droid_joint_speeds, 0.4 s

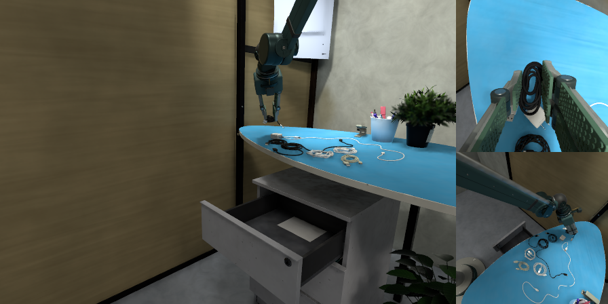R joints -19 55 130 -19 61 -162, 1146 303 843, 56 -11 -82, 6 -98 16, 31. Torso joints 163. Camera -111 368 998, 96 10 -26, 10 -99 0

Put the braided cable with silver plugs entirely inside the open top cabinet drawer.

[-0.17, -0.20, 0.21, -0.25, 0.21, 0.55, 0.82, 0.000]
